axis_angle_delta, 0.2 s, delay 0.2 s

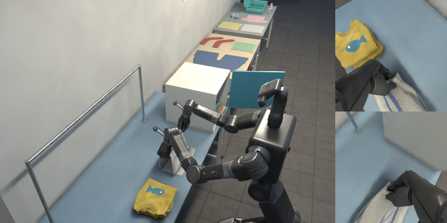R 623 -205 159, 18 59 -79, 23 -80 -55, 0, tips 15 40 125, 22 51 126, 3 48 126, -12 47 122, -27 49 109. L 600 41 159, 28 -55 -79, -8 -83 56, 0, tips 15 -39 125, 22 -53 126, 3 -51 127, -13 -47 122, -28 -49 109. Base. Camera -109 1195 1439, 41 -71 -58, -87 -49 -2

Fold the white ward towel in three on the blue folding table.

right position: 0.0 -0.3 0.0; rotation: 0.35 0.90 -0.26 0.3; thumb: 0.7 4.5 -2.8; index: -0.5 -2.8 -1.5; middle: 0.2 -1.3 -0.8; ring: 0.0 0.0 0.0; little: 0.0 0.0 0.0
left position: 0.0 0.3 0.0; rotation: 0.59 0.03 0.81 0.3; thumb: 0.7 -4.6 -2.8; index: -0.5 3.0 -1.6; middle: 0.2 1.6 -1.0; ring: 0.0 0.0 0.0; little: 0.0 0.0 0.0
base: 0.0 0.0 0.0
